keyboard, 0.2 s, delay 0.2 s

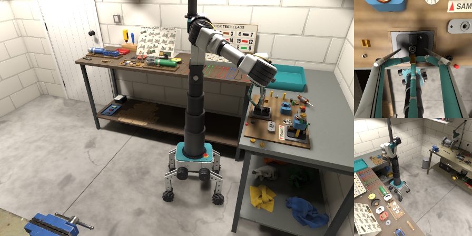R 493 750 1290, 8 100 -4, -78 4 -62, 14, tips 0 -15 199, 13 7 199, -9 6 198. Base. Camera 1658, -1 54 84, 100 2 0

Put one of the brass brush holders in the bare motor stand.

> a1 f1 x14
